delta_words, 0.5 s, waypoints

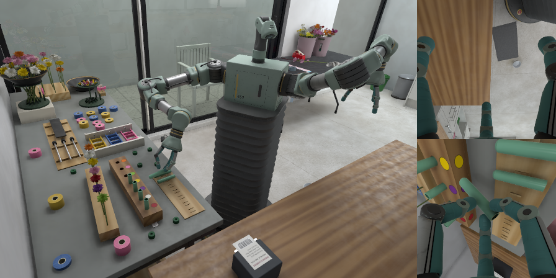R -169 762 1012, -30 83 -46, 94 35 3, 21, tips 0 -25 147, 14 5 146, -14 5 146. L 700 453 1122, 0 100 0, -90 0 44, 142, tips 0 82 147, 71 -41 147, -71 -41 147. Base. Camera 858, 2 51 86, 100 -4 0

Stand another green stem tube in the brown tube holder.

R left 125 up 57 near 1 tipnear 17 cw 34 tipright 48 close 15t500501500i491499496m509498496 L left 1 away 1 tipaway 0 B500500500
